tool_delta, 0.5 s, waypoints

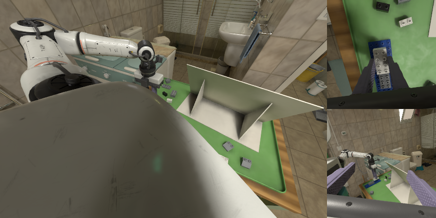R 420 51 -65, -54 7 84, 80 34 49, 128. L -66 433 429, 0 100 0, 90 0 -44, 31. Base. Head 59 50. Camera 498, 0 77 64, 100 0 0

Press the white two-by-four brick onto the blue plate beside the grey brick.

R500500500500500500500 L499500519500500500469
